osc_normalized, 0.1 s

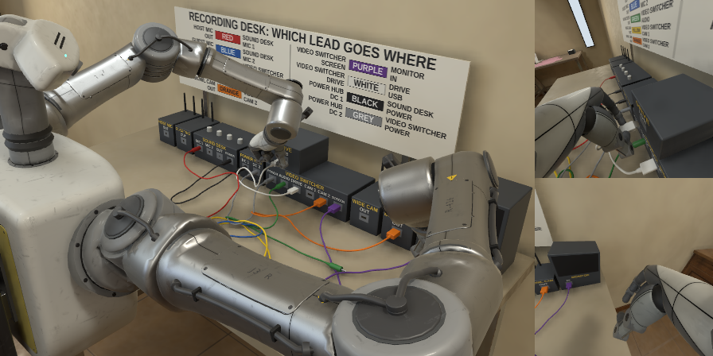R 500 -444 1092, 27 33 -91, 77 -64 0, 10, tips 17 32 122, 18 69 124, 7 47 80, -11 43 71. L 754 148 974, 39 0 -92, 1 -100 0, 3, tips 17 -37 122, 18 -65 124, 7 -49 68, -11 -46 60. Base. Camera -237 -737 1609, 65 60 -45, 68 -73 0

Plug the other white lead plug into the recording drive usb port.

[0.000, 0.000, 0.000, 0.000, 0.000, 0.000, 0.81, 0.000, 0.000, 0.000, 0.000, 0.000, 0.000, 0.000, 0.000, 0.000, 0.000, 0.000, 0.000, 0.019, -0.001, 0.001, 0.005, 0.005, -0.007, 1.00, 0.000, 0.000, 0.000, 0.000, 0.000, 0.000, 0.000, 0.000, 0.000, 0.000, 0.000, 0.000, 0.000, 0.000, 0.000]
